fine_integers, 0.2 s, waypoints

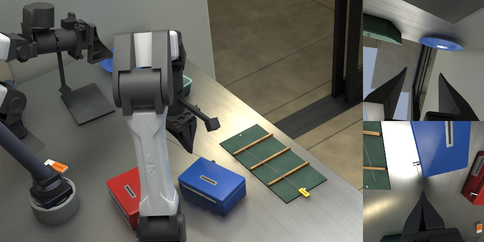R 287 -119 44, -8 0 -100, -99 -11 8, 0. L 356 295 102, 95 -6 -32, 5 100 -4, 75. Camera -313 -926 925, 46 63 -62, 74 -66 -12
28658,-11889,4447,23017,-20547,-919,0,35618,29548,10224,191,18927,-760,7500

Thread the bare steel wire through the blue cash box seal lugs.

28823,-12303,4447,22780,-20812,-922,0,35617,29544,10222,192,18927,-761,7500
